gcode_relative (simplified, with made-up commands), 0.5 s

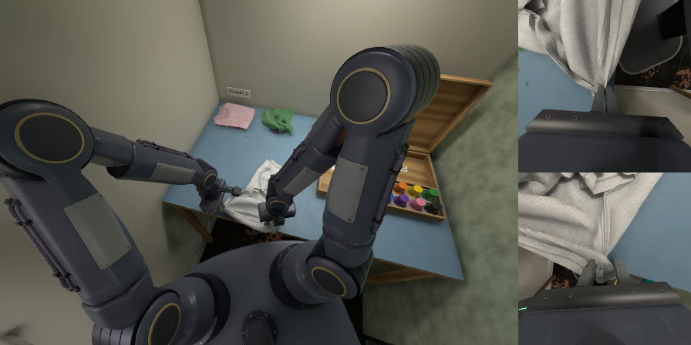R 247 -130 40, 0 0 -100, -9 -100 0, 34. L 344 43 37, -5 -8 -100, -86 51 0, 3. Base. Head -15 57. Camera 40 -18 705, 52 -14 -84, -26 -97 0

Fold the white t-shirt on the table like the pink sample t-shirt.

T1 G91 G1 X27.3 Y-9.9 Z55.6 A0.1 B0.1 C-4.3 S55.1
T2 G91 G1 X0.0 Y0.0 Z0.0 A0.0 B0.0 C0.0 S1.3
